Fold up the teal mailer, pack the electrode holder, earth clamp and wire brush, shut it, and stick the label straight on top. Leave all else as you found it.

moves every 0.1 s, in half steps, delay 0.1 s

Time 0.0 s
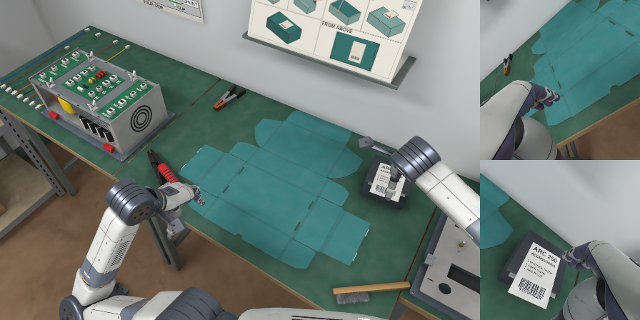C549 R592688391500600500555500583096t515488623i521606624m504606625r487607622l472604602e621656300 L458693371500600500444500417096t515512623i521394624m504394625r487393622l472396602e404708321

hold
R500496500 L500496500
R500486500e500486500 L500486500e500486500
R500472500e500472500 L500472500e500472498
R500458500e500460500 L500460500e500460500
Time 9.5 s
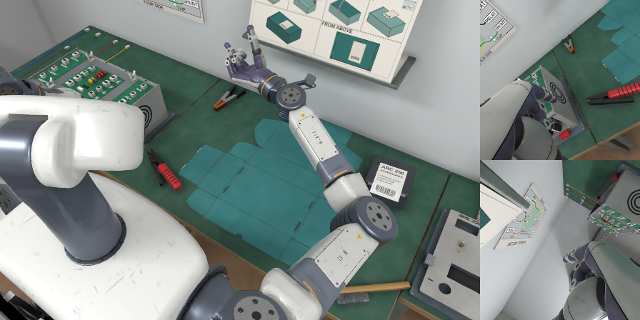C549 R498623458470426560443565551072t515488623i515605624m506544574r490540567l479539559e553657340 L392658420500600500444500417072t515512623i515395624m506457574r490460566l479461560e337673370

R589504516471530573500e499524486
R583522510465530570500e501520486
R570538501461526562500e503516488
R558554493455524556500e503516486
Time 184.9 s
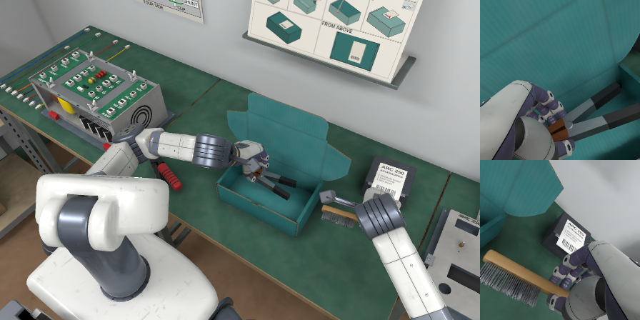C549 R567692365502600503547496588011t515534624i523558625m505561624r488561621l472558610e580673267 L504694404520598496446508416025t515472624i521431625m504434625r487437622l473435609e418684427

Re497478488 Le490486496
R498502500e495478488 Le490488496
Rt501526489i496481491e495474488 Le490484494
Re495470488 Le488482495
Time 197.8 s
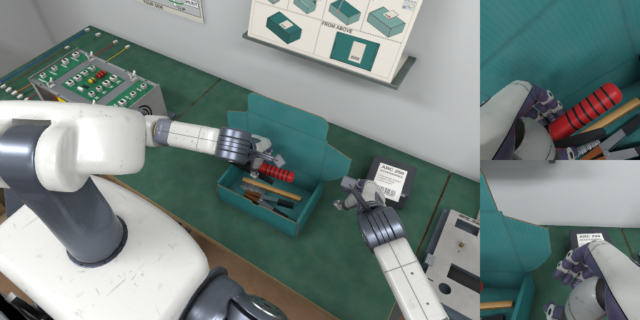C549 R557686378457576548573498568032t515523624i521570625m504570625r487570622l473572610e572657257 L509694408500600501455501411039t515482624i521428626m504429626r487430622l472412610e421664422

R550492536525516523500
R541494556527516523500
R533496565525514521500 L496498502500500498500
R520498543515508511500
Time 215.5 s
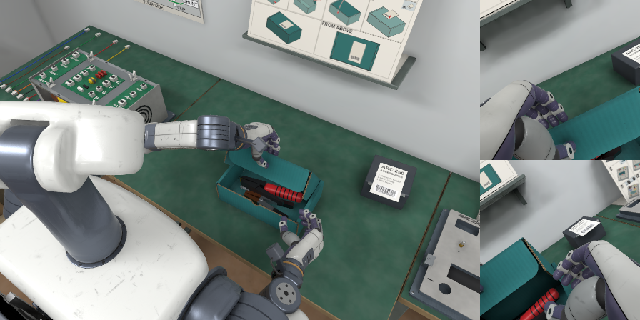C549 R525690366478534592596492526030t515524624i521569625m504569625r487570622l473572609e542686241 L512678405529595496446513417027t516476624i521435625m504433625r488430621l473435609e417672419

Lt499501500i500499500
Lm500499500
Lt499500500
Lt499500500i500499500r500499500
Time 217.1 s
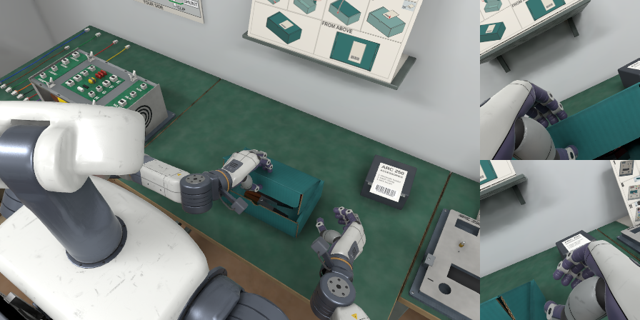C549 R547689365474548584591483538030t515524624i521569625m504569625r487570622l473572609e562659238 L508690397550582530454554429035t516482624i521432625m504431625r488427621l473435609e405683412

R512498501 L487542481500498504500
L489538484489496515500
L493530488481494523500e522504495
L498524492477494525500e528500499
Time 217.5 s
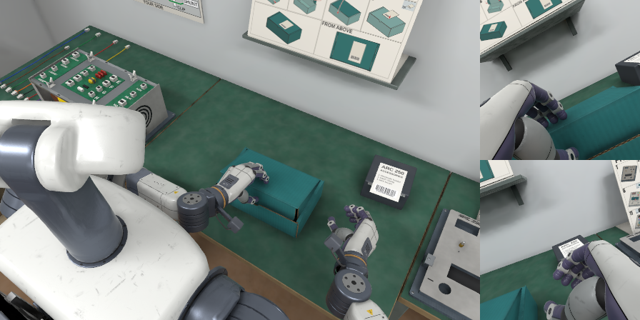C549 R552688365474551582590481540030t515524624i521569625m504569625r487570622l473572609e564654238 L505697394548582532454555430040t515485625i521431626m504427626r488427621l473435609e403687408

L498522494477496525500e526500499
L500520496477496525500
L500516498477496525500t499500500i500493500m500496500r500497500l500489500
L502516498485498521500m500495500
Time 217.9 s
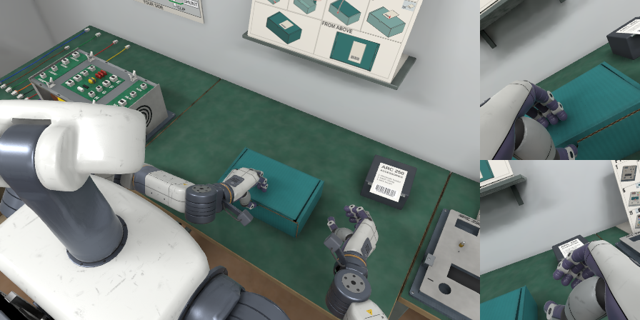C549 R552688365474551582590481540030t515524624i521569625m504569625r487570622l473572609e564655238 L504702392531593519449533421035t516481624i521432625m504429625r488427621l473435609e409687408

L502514498493498514500m500494500l500490500
L502510500496498508500
L500510500498500504500m500496501
L500508502
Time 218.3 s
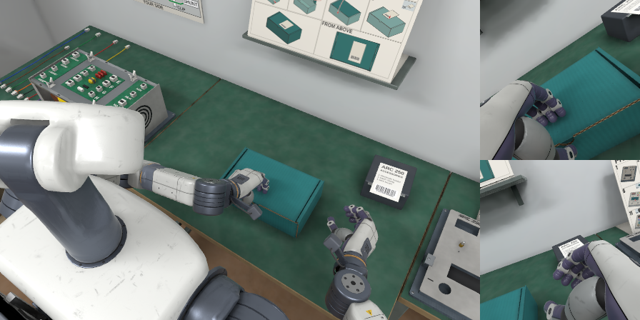C549 R552688365474550582590481540030t515524624i521569625m504569625r487570622l473572609e564655238 L504704391520597512447521418041t515481624i521425625m504425624r488424621l473423609e413687407

Lm500497502
R504500502500500498500 Lm500497503
R514500503499500484500
R526500507499502472500e504502506
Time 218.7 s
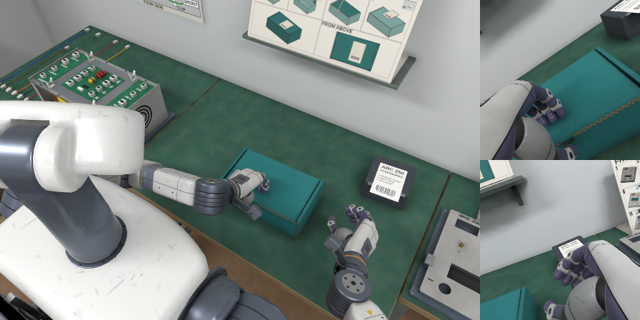C549 R552688365475551582589479540030t515524624i521569625m504569625r487570622l473572609e564655238 L504704391520597513447521418041t515481624i521425625m504425624r488424621l473423610e413687408

R534500508498502466500e502504506 Lm500497503
R536500508498502464500
R532500507500502466500
R532502507500502466500
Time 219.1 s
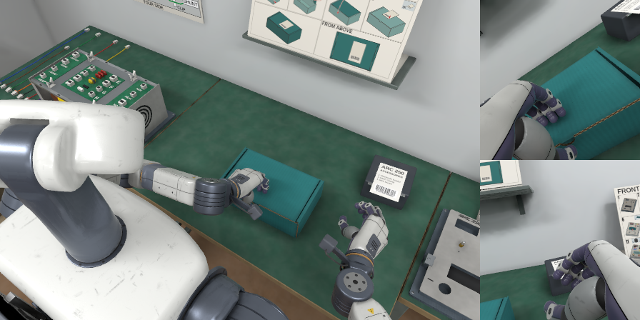C549 R560688366489556582582458539030t515524624i521569625m504569625r487570622l473572609e564656239 L504704391520597513447522418041t515481624i521425625m504426625r488424621l473423610e413687408

R532504509500502466500 Lm500496503
R533508513498502464500
R531512515498502464500
R529514517500502466500 L502512502m500495502
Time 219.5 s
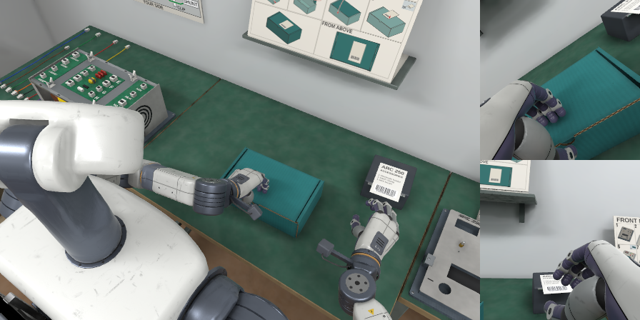C549 R567689368505557582569438539030t515524624i521569625m504569625r487570622l473572609e563660240 L503704391520597513447522418041t515481624i521425625m504426625r488424621l473423610e413687408

R527518519500502466500
R527522521500502466500e489538519
R525526523498502466500e489540521
R525528525498502464500e485544523
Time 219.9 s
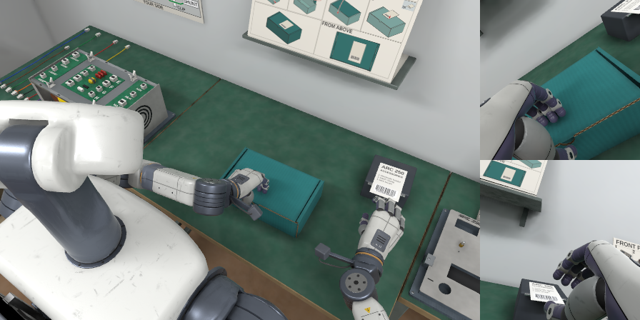C549 R573693372521554582551423538030t515524624i521569625m504569625r487570622l473572609e560668243 L503704391520597513447522418041t515481624i521425625m504426625r488424621l473423610e413687408

R523532527498502464500e483544525 Lm500495502
R523532527500502466500
R523532527500502466500
R521530523499500468500
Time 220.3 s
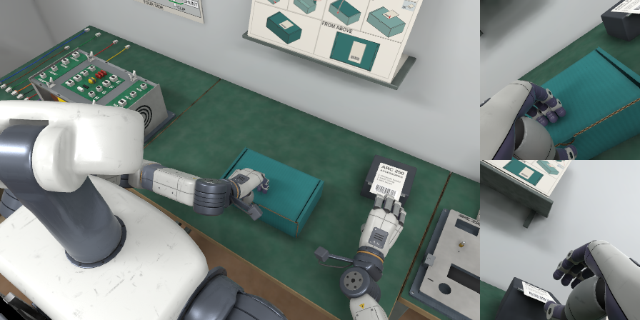C549 R579699377535547581530412538030t515524624i521569625m504569625r487570622l473572609e557677248 L503704391520597513447522418041t515481624i521425625m504426625r488424621l473423610e413687408

R515518515499500480500 Lm500495502
hold
R502502502 Lm500494503
hold
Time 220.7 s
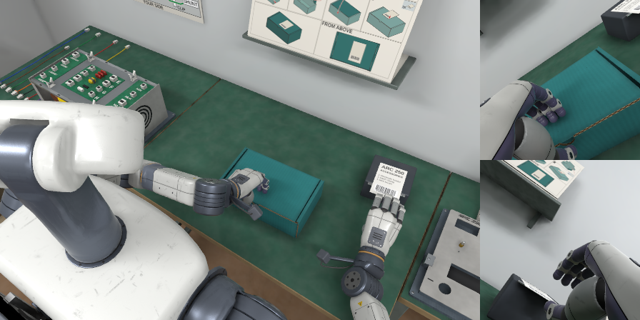C549 R581702380541542581519409538030t515524624i521569625m504569625r487570622l473572609e556681252 L503704391520597513447522418041t515481624i521425625m504425625r488424621l473423610e413687408

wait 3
R502502502
hold
hold
R521520529500502500500t500504500i500497500m500495500r500495500l500495500 L505474528496514506500t500495500i500505500m500504501r500504500l500504500
R539534554500504500500 L504442552496528510500m500505500e482444551
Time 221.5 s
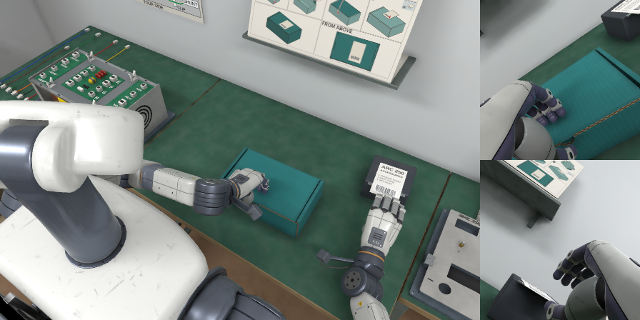C549 R582702380541542581519409538030t515524624i521569625m504569625r487570622l473572609e556681252 L503704391519597513446521419041t515481624i521425625m504424626r488424621l473423610e413687408

R539526564t500504500i500497500m500495500r500495500l500495500 L493436562498536508500i500505500m500509498r500504500
R526508551t500504501i500497501m500495500r500495500l500495500 L474454551498538508500t500496500i500505500m500508499r500504500l500504500
R513498527t500503500i500497500m500495500r500495500l500495500 L460466542500540506500t500496500i500505500r500504500l500504500
Rt500504500i500496500m500495500r500495500l500495500 L456476538500540504500i500505500m500505500r500504500l500504500
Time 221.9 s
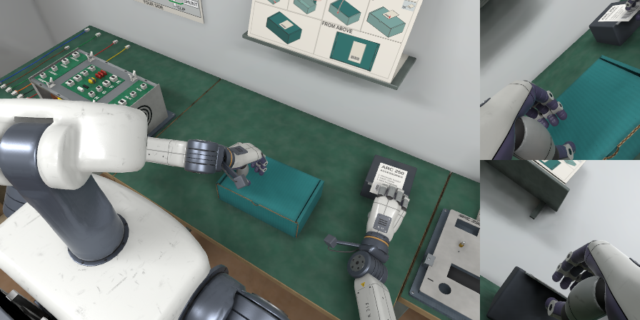C549 R589706392542542580520409538020t515529625i521565626m504562625r487563622l472565609e555687264 L500692403514599507425516436028t515476624i521432625m504433625r488430621l473428610e405675418

Rt500505500i500494500m500495500r500495500l500495500 L456482540500540506500t500496500i500505500m500506500r500504500l500505500
Rm500495500r500495500l500496500 L458484540500540506500t500496500i500505500r500504500l500505500
Rt500504500i500495500m500495500r500495500l500495500 L458484540500538506500t500496500i500505500m500505500r500504500l500505500
Rt500505500i500494500m500494500r500494500l500495500 L456484540500538506500t500496500i500505500m500506500r500504500l500506500
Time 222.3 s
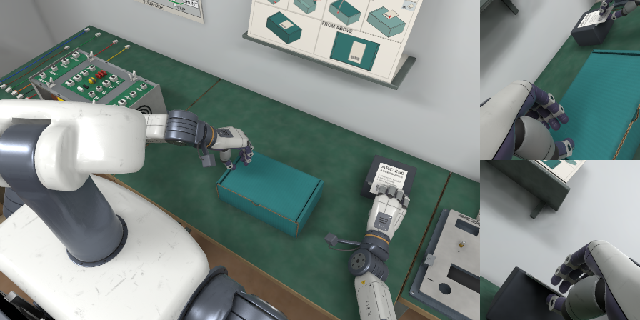C549 R589706392542543580520409538009t515534625i521560626m504556626r487557622l472559609e555687265 L491688411512599504409512461017t515471624i521438626m504439626r488435621l473434610e387665422

Rt500505500i500494500r500495500l500495500 L456484540500538506500t500496500i500505500m500506500r500504500l500506500
Rt500505500i500494500m500499500r500496500 L456484540498538506500t500496500i500506500m500506500r500504500l500506500
Rt500502500i500497500m500498499r500496500l500496500 L456486538498538506500t500496500i500506500m500506500r500504500l500506500
Rt500507497i500497498m500496498r500495500l500495500 L460486536500536504500t500495500i500506500r500504500l500506500
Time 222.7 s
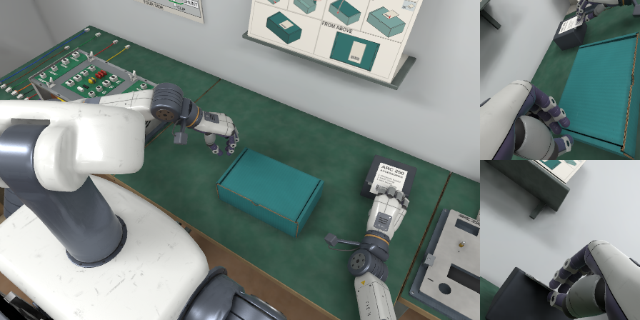C549 R589706392542542580520409538001t515538625i521554626m504554626r487552622l472554609e555687265 L481685419508600501401508488006t515467624i521444626m504446626r488440621l473441610e374655422

Rt501514495i500494497m501494497r501497499 L475490523500524502500t500495500i500505500r500504500l500505500
Rt502518493i499492496m501493497r501496498 Lt500495500r500504500
Rt502516494r501495498 Lt500495500r500504500
Rm500493497r501496498 Lt500495500r500504500
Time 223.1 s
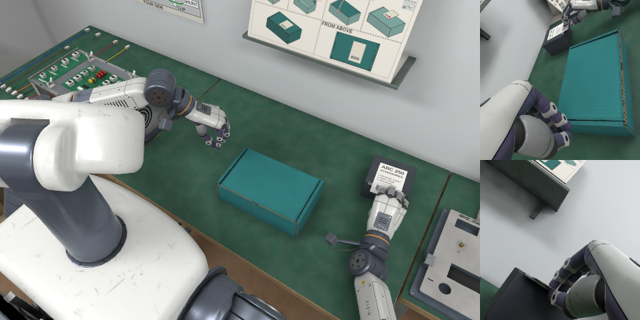C549 R589706392543542580519409537000t515540624i521552625m504553626r487551622l472549609e555687265 L477683423507600500400507502000t515461625i521449626m504449626r488444621l473447610e369651421

Rr501495498 Lt500495498i500503499m500501499r500504500
Lt500497498i500502499
L500500498t500497499
Lt501495499i500502499
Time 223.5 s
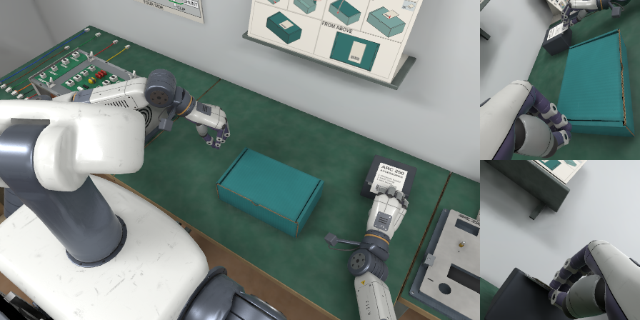C549 R589706392543542580519409537000t515540624i520552625m504552626r487550622l472549609e555687265 L477683423507600500400507502000t514460624i521451625m504450625r488449621l473447610e369651421

hold
Lt501495499
Lt501496499i500499500
Lt501497499
hold
Lt501496499
Li500500499
Lt501496498i500499500
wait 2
R500492500 Lt501495499i500500499
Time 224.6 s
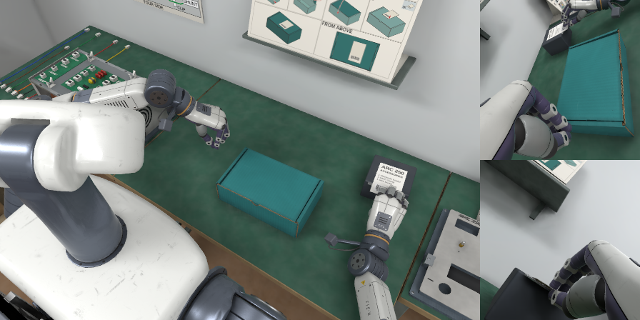C549 R589706392543542580519409537000t515540624i520552625m504552626r487550622l472549609e555687265 L477683423507600500400506502000t514461624i521452625m504450625r488449621l473447610e369651421

R500476498 Lt501495499
R496454490t501515494i500494498r501494497
R485434481r500498499 Li500499500
R463426480
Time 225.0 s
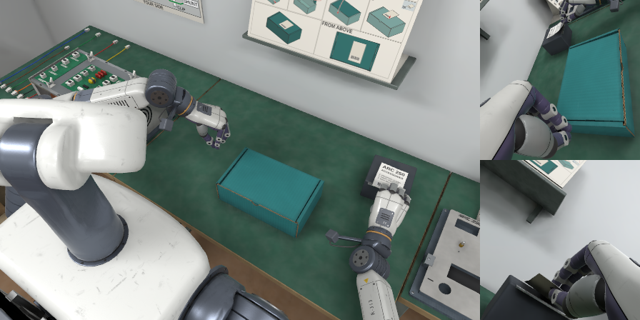C549 R589699391542543580520410538000t516542623i520553625m504551626r488546620l472549609e556686263 L477683423506600500400506502000t514461624i521452625m504450625r488449621l473447610e369651421

R441432487500500498500t501512495i500492496e505486476
R420450500e500498492
R406468510498502498500e490514508 Lt501496498
R399476515498502496500e483526521 Li501499500
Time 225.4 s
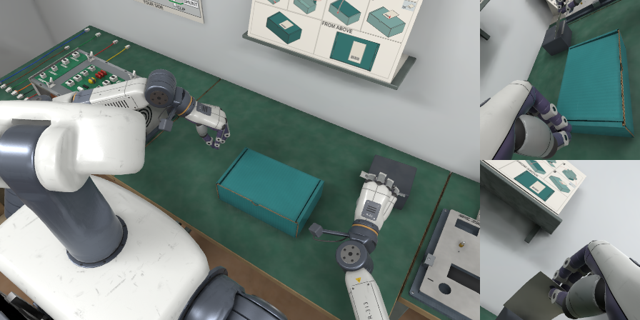C549 R575687389543543580519410538000t516542623i521553625m504551626r488546621l472549609e557684258 L477683423506600500400506502000t514461624i521452625m504450625r488449621l473447610e369651421

R397478515e477532527
R399482515500500498500e472536533
R399486517498500498500e466540538
R397490517498500496500e458544540
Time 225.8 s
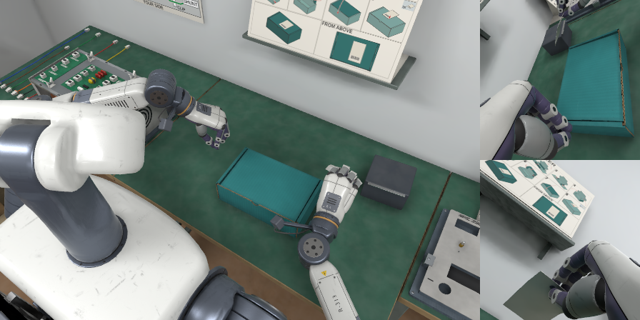C549 R553682392545543579518410539000t516542623i521553625m504551626r488546621l472549609e552690264 L477683423506600500400506502000t514461624i522452625m504450625r488449621l473447610e369651421

R397494517e450546542 Li500498500
R399500515500500498500e446544543 Lt500496499
R397504515498500496500e440544543
R397504515e432540543
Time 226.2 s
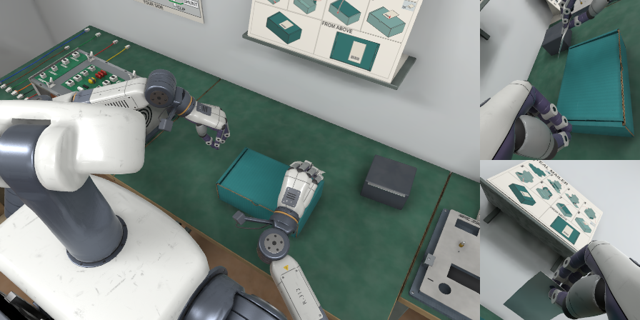C549 R531681395546543578516410540000t516542623i521553625m504551626r488546621l472549609e541700273 L477683423506600500400506502000t514461624i521452625m504450625r488449621l473447610e369651421

R403502515498500498500e434534541
R438502509
R478502503
R500502500500500500500
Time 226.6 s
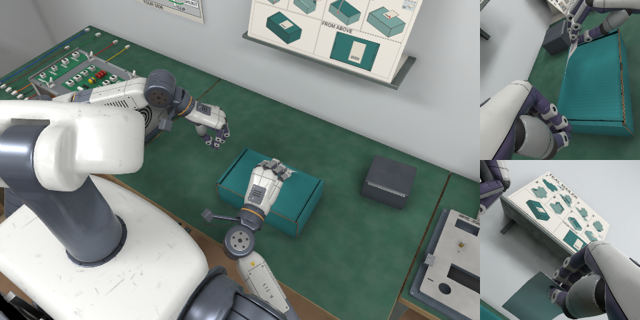C549 R514682398547543577514410541000t516542623i521553625m504551626r488546621l472549609e529707281 L477683423507600500400507502000t514461624i521452625m504450625r488449621l473447610e369651421

hold
R500504502 L506502498500502500500
R500518504500502500500 L536514492500510504500
R502534506500504498500 L571526487502520508500e583522526
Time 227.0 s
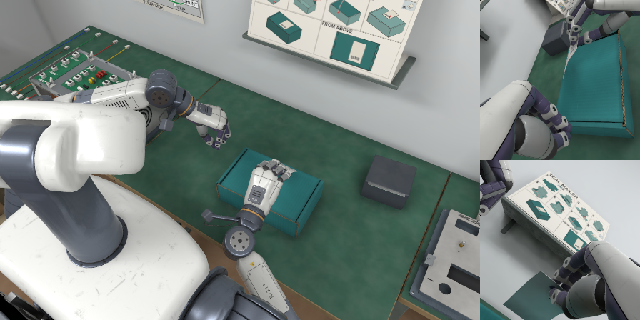C549 R514682398547543577514410541000t516542623i521553625m504551626r488546621l472549609e529707281 L478684423506600500400506503000t514461624i521452625m504450625r488449621l473447610e369651421

R502540502500504498500t500512496i499492498m501494497 L591532484502526510500e605522527
R498536494 L591530486502526508500e607520519
R491530488 L589530484502526508500e607516513
R489528486498500500500 L587530482502524508500
